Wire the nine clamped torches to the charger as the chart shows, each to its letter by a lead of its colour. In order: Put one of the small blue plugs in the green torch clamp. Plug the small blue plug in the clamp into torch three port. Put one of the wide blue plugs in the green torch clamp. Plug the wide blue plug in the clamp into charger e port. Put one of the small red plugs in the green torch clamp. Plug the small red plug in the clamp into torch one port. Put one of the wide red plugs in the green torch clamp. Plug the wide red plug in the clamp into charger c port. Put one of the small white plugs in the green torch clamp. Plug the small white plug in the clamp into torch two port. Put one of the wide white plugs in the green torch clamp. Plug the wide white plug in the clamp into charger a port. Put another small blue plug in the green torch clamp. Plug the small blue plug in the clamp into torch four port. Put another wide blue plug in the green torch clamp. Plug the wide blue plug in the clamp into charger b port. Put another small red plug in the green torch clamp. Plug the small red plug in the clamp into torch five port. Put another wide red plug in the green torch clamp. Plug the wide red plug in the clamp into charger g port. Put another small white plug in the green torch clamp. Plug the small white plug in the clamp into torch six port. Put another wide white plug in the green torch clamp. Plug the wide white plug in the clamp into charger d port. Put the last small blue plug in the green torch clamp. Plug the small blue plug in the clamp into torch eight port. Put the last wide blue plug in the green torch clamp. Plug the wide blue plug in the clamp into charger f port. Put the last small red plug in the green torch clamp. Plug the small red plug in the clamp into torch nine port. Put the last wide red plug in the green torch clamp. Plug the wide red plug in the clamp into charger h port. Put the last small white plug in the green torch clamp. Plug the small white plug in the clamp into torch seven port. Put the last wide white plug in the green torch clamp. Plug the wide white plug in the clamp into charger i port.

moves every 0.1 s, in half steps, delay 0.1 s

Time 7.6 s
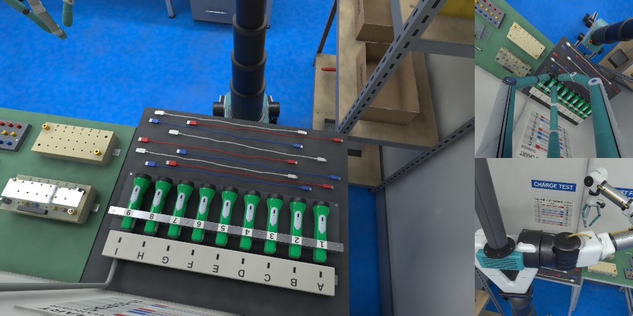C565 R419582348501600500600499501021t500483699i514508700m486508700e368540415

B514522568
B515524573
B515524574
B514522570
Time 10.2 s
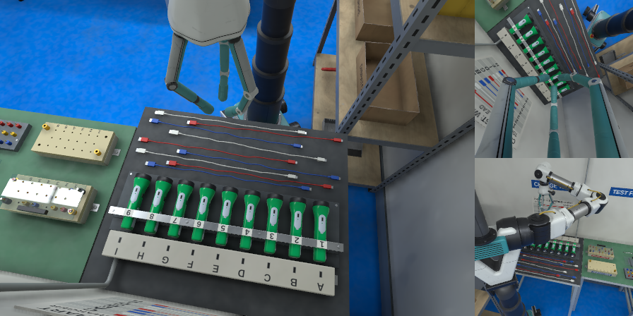C565 R491585310502600498594499534021t500483699i514508700m486508700e413541353

R560548471495524490500e521534480
R566556469493526486500e523542480
R574564470495530484500e521552482
R578572470495532482500e521558484
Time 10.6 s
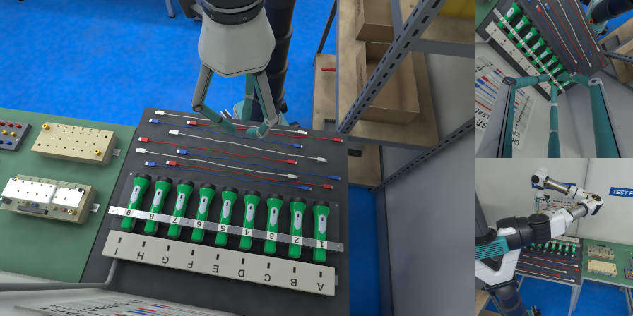C565 R500593304507600495597494522021t500483699i514508700m486508700e417546349

R584578472497534480500e525562484
R590586475496536478500e525570488
R593592479498538474500e526580494
R595596485500540472500e526588500
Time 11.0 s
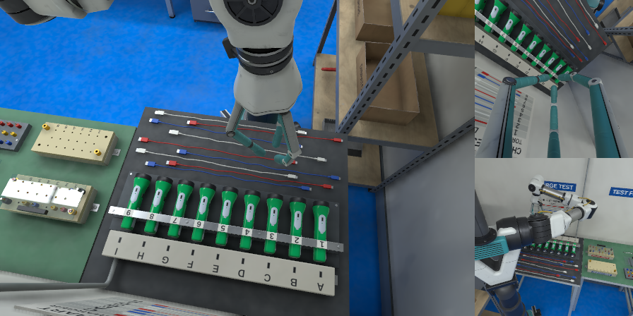C565 R514606299516598492599485504021t500483699i514509700m486508700e422556345

R596600491502544470500e527594506
R594602497506546467500e521600516
R592604503507548465500e522604524
R587604510509548465500e519608535
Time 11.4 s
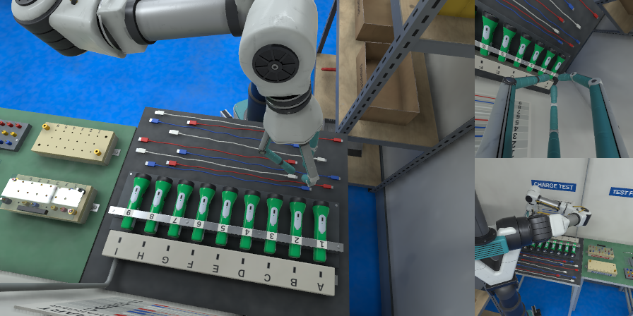C565 R529622297529595488593469481021t500483699i514509700m486508700e428570345

R581604516511550463500e516610547
R574602521513550463500e512610557
R564602525515552463500e509608568
R556598530517552465500e508604576
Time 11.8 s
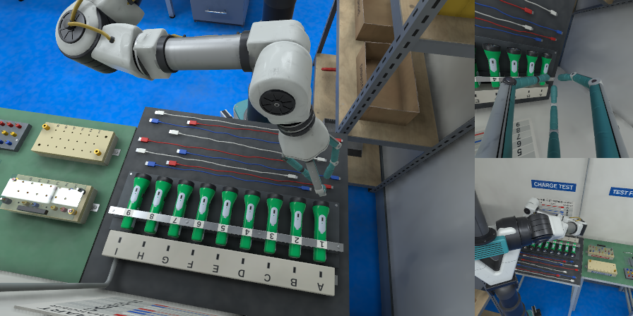C565 R543638298543589485577455455021t500483699i514509700m486509700e432588350

R547596535519552464500e504600586
R537592537520552466500e503594592
R525590538520552468500e499586598
R515584541520550470500e498578602
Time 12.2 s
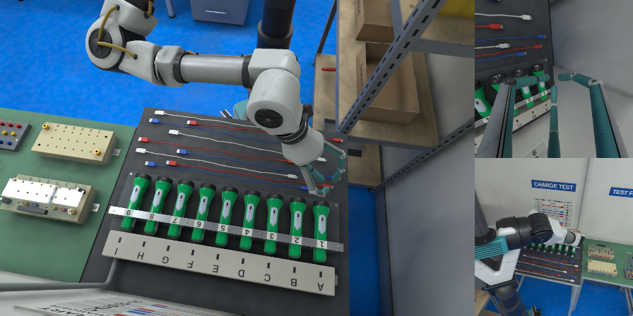C565 R551652303554582481552449432021t500483699i514509700m486509700e434604362

R505580542518548473500
R499574544518546473500
R491570543518544477500
R485564541516542479500
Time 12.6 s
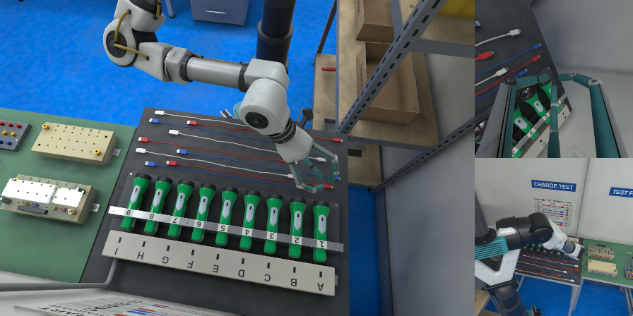C565 R552666309561575473521452415021t500483699i514509700m486509700e434618382

R481558542515538481500e491532595
R481552542513534483500e491526589
R479546538513530485500e490518579
R480540534511528487500e493514571
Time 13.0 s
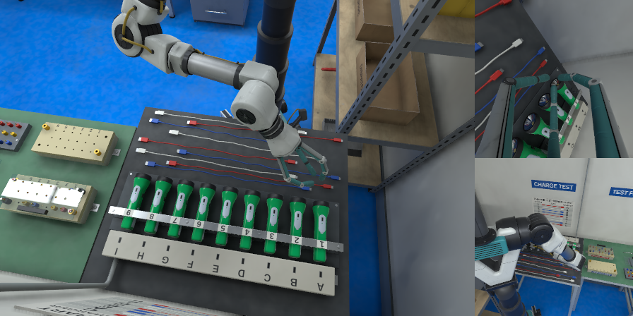C565 R549674314562571468502458409021t500483699i514509700m486509700e433622393

R480532530509524491500
R484526525508518493500
R486518521506514496500
R491512515504510496500
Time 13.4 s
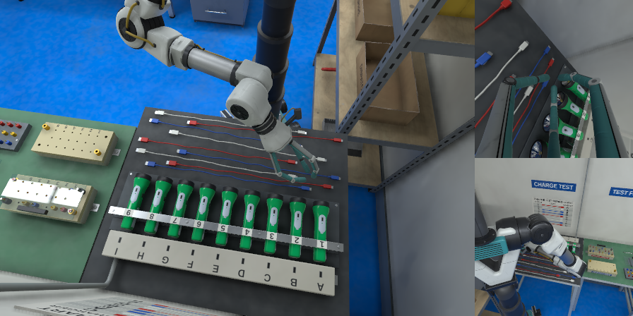C565 R546679318562570464489463408021t500483699i514509700m486509700e433624403

R495508510
hold
hold
hold
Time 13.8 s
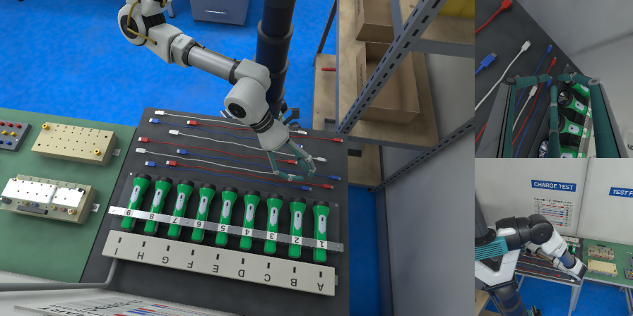C565 R545680319562570463485464408021t500483699i514509700m486509700e433625407

hold
R505518490500498500500
R510540475498496500500
R513556465
R515556463498496500500
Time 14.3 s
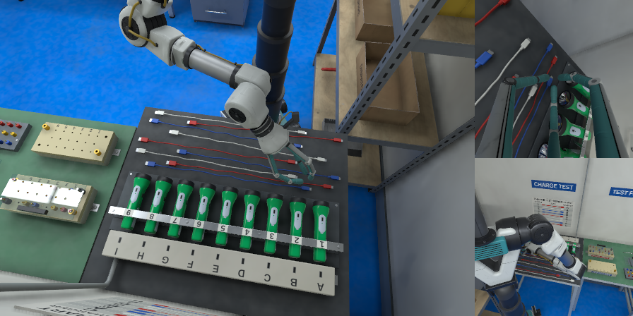C565 R546684317562569464486464408021t500483699i514509700m486509700e434625406

R512544473
R507528485
R502516494
R500506494
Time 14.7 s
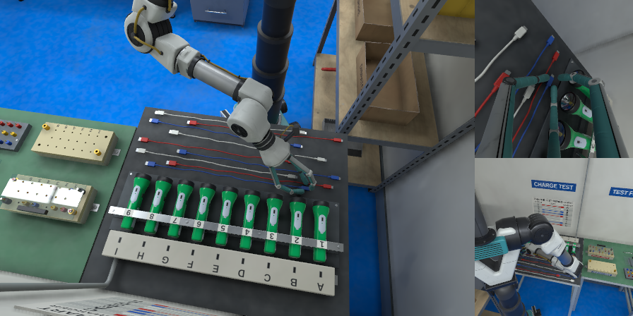C565 R548691313563569464487464408021t500483699i514509700m486509700e438627402

R500504496
R500506496
R500510500
R500512500
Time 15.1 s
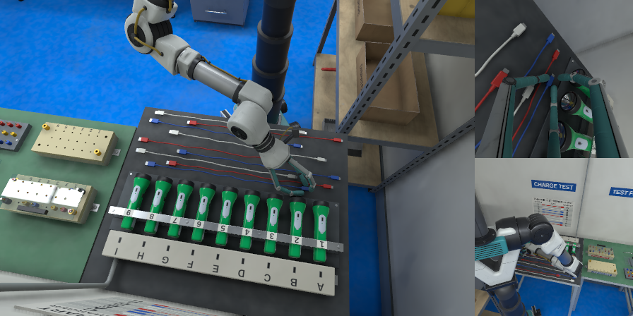C565 R547692312563569464487464408020t500483699i514509700m486509700e438627401

R500512500
Rt500501501i498498500m502498500
Rt500503501i496497500m504497500
Ri496497500
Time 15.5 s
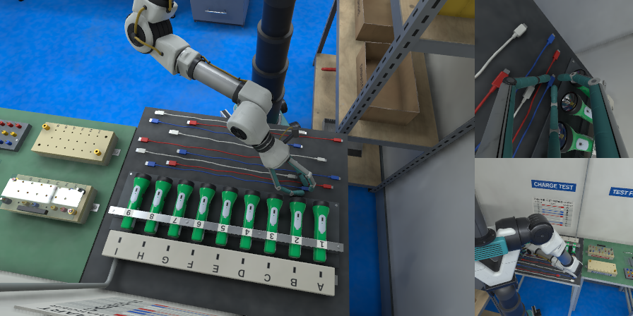C565 R548692312563569464487464408017t500485699i513508700m487508700e438627401

Rt500503501i495498500m504497500
Rt500498501i495498500m500499500
Rt500498500i495498500
Ri496497500
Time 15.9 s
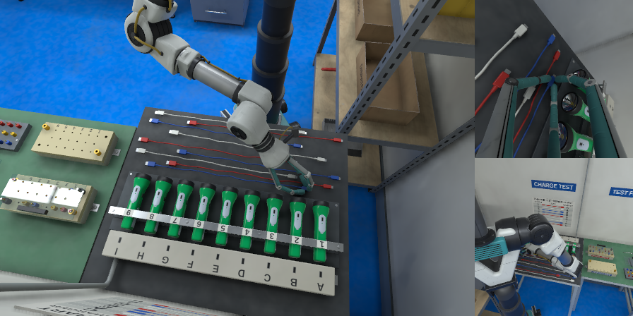C565 R548692312563569464487464408010t500486699i506504700m489507700e438627401

Ri496497500
Rt500498501i496497500
Ri495497500
Rt500500501i497499499m504498499
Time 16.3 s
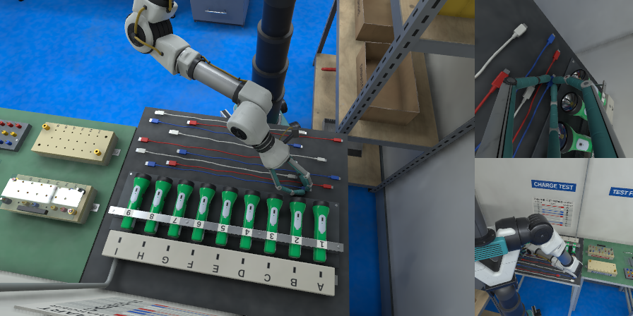C565 R548692312563569464487464408007t500485699i502501700m489507700e438627401

Rt500505499i493496496m509495497
Rt500506498i491495495m510494496e493494490
Re484484475
Re473474458
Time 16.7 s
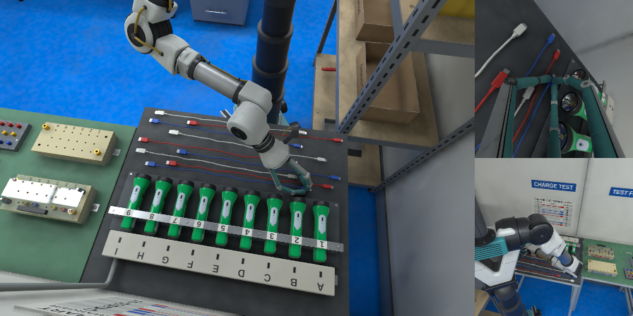C565 R548692312563569464487464408004t500486698i501500699m492506699e438627401

Re466466448
Re466462444
R498500500
R498492500
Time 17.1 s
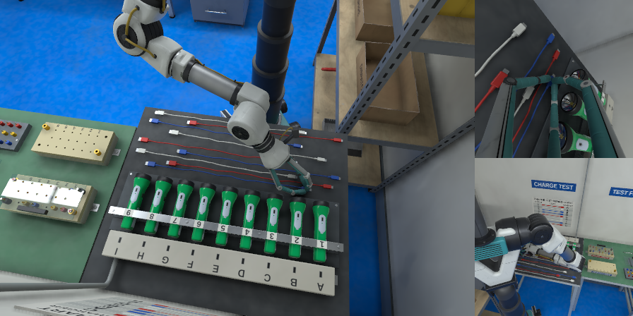C565 R548692312563569464487463408003t500486698i501500699m493506699e432621393

R498480502502512502500
R500470506500524502500
R499470510500536500500
R497472512500544500500t500502500i497500499m505496498
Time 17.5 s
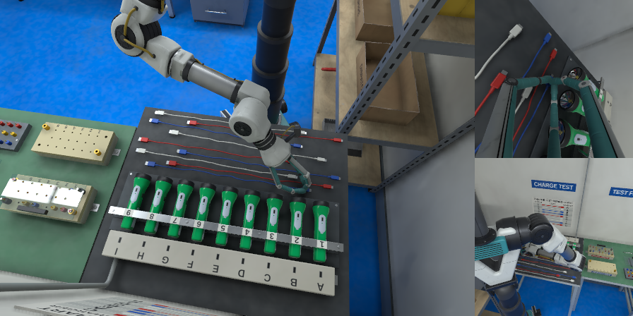C565 R547689312559569459479464409003t500489697i497496697m494505698e434624398

R495478512500548500500t500503500i496500499e564554604
R493482511500550502500t500500502i505505503m500498502e576552605
R491486511498552502500t500502501m501498501e586548604
R491488511498552502500t500504500m502497500
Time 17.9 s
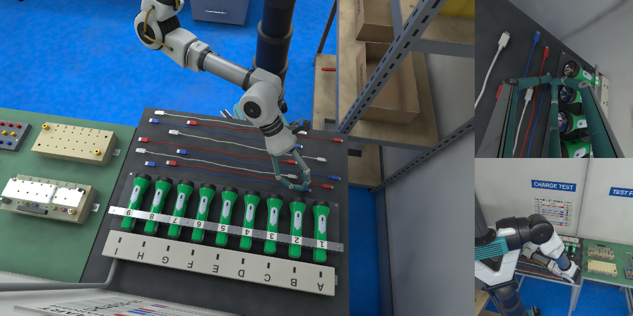C565 R546687312548570447459465416003t500488699i498498698m493506700e442630409

R491490511498552500500t500505500m505495499
R493492511500546500500t500505500
R494494506500532500500t500506499
Rt500507499
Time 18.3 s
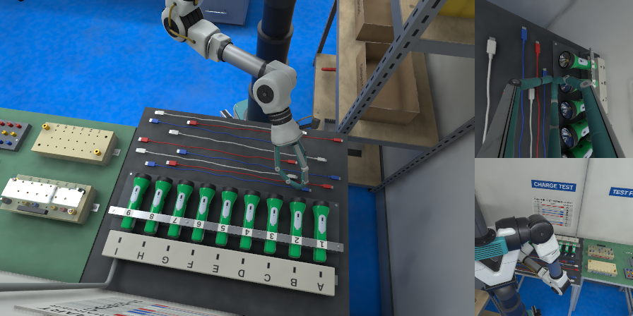C565 R543686313533570437439465429000t500491700i502501699m494505701e457636424

Rt500505498i496498498m507495497
Rt500505497i494496497m509494496
Rt500505497
R500498502500496500500t500505499i495497498
R502500502500484500500t500501500i501499499m504498498
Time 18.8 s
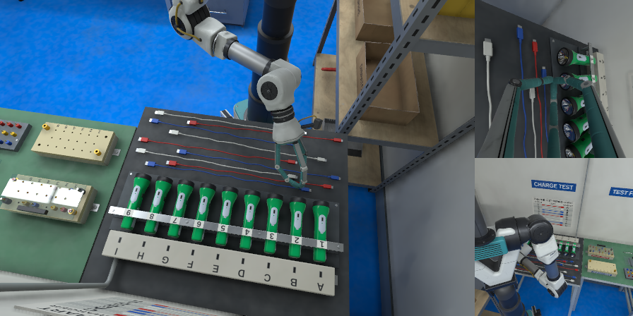C565 R542685313530570435436464432000t500493699i502502699m493503701e461637428

R502500502500470500500t500494500i509504500m496502499
R504502502500460500500t500491499i513506500m492505499
R504502502500456500500t500492500i511506501m492505500
R504502504500454500500
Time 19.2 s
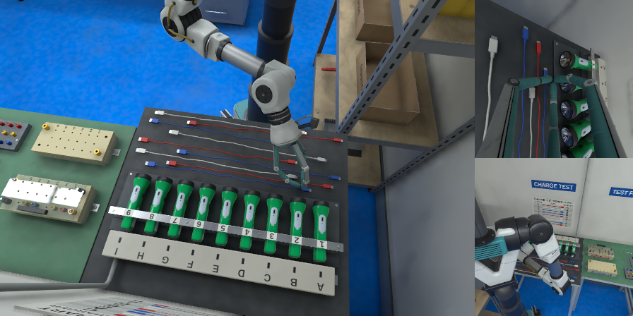C565 R543686313537570439444464425010t500487699i510505699m490505699e454636423

R504502504500454500500i501501500m499501500
R504502504500454500500e406444403
R506502504500452500500
R504502504500452500500
